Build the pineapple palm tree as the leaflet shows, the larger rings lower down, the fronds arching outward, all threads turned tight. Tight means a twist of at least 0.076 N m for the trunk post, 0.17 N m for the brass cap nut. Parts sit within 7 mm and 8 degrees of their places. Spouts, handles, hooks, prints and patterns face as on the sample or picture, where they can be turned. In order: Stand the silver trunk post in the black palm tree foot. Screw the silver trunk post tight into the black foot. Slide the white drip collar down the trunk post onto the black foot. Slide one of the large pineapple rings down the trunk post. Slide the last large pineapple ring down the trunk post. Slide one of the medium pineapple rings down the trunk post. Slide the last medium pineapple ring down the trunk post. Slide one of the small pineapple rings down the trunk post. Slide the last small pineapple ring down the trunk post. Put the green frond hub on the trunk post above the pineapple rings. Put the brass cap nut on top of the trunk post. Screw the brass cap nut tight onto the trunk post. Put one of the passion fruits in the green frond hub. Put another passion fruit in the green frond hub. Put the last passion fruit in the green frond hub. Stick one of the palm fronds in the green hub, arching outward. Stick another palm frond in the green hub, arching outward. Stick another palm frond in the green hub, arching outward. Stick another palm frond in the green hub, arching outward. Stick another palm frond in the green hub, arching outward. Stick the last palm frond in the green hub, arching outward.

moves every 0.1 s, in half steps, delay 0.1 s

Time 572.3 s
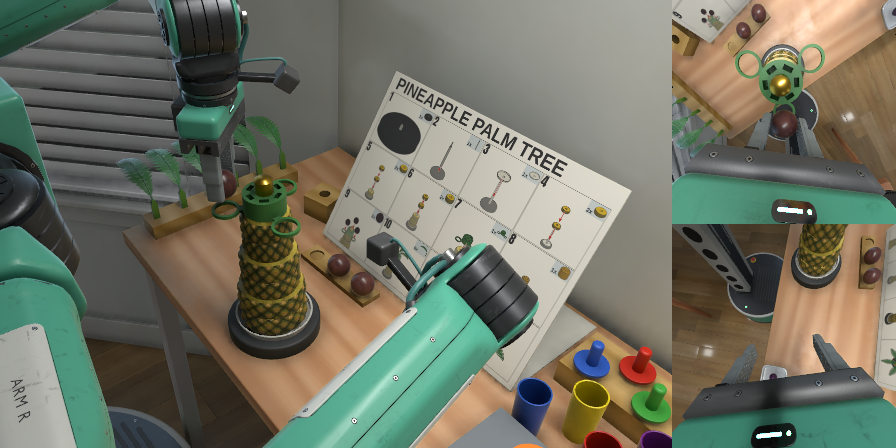C538 R509647364456585529556500583083e467607282 L465622417499600500484500401038e425571502

L499518502
L497520500
L497518500
L497516500
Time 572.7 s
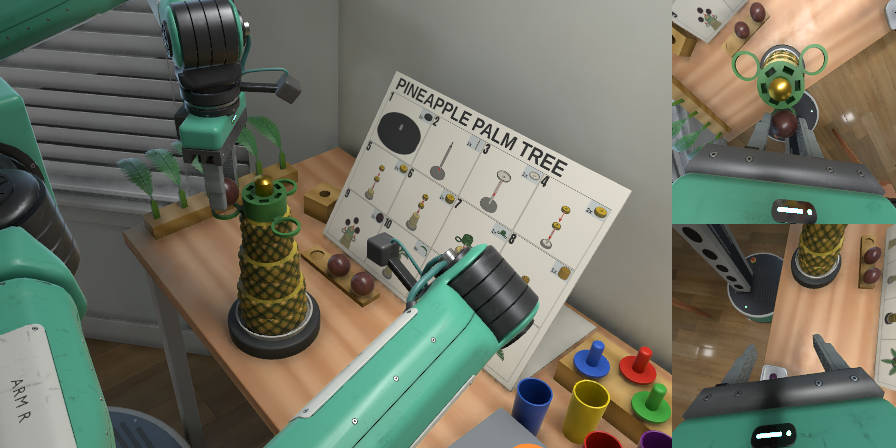C538 R509647364456585529556500583083e467607282 L465626417499600500484500401038e426573502

L496512502
L496506502
Le500494497
hold
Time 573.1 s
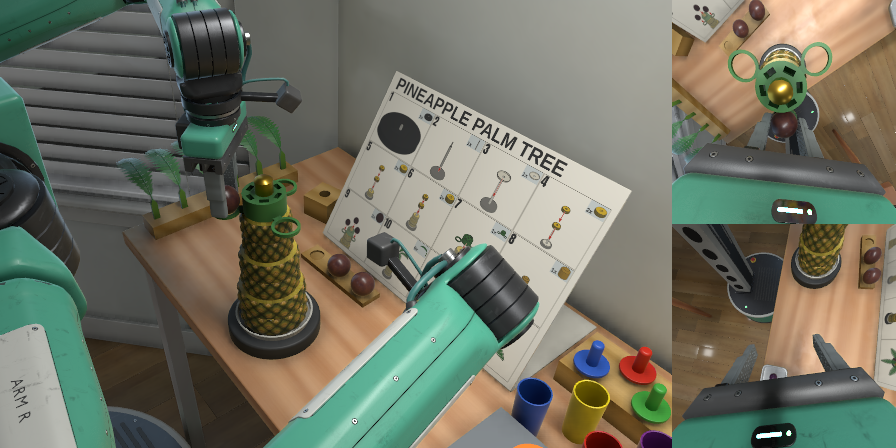C538 R509647364456585529556500583083e467607282 L465628417499600500484500401038e426575503

hold
L497498500500500500514
hold
hold
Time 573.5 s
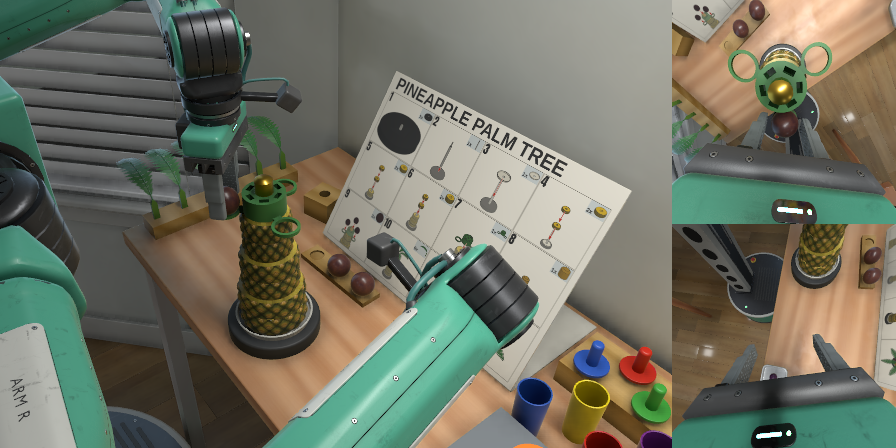C538 R509647364456585529556500583083e467607282 L465628417499600500484500401052e426574503

hold
L497496500
L497480500
L497462500
L502446504
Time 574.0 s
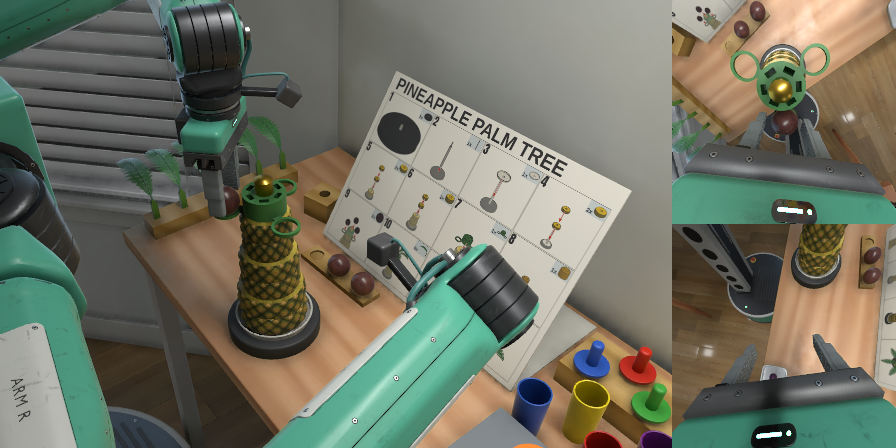C538 R509647364456585529556500583083e467607282 L465626417499600500484500401052e426573502

L511438512
L534442528
L555458543e496488499
L569480555e499500502
